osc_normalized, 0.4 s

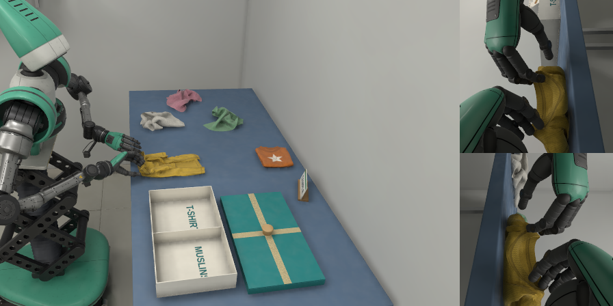R 405 -88 42, 87 6 -49, 16 91 39, 32, tips 15 23 124, 21 70 126, 4 70 125, -12 71 122, -28 72 109. L 393 40 43, 87 6 -50, -27 89 -37, 32, tips 15 -23 124, 21 -70 125, 4 -70 125, -12 -70 122, -28 -73 109. Base. Camera 428 -1508 990, 21 83 -52, 98 -20 7

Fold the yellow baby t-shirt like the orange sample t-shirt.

[0.023, -0.015, 0.073, -0.008, 0.196, 0.000, 0.33, 0.000, 0.000, 0.000, 0.000, 0.000, 0.000, 0.000, 0.000, 0.000, 0.000, 0.000, 0.000, 0.000, 0.000, 0.000, 0.019, 0.019, 0.071, -0.020, 0.211, 0.001, 0.33, 0.000, 0.000, 0.000, 0.000, 0.000, 0.000, 0.000, 0.000, 0.000, 0.000, 0.000, 0.000, 0.000, 0.000, 0.000, 0.000, 0.000, 0.000]
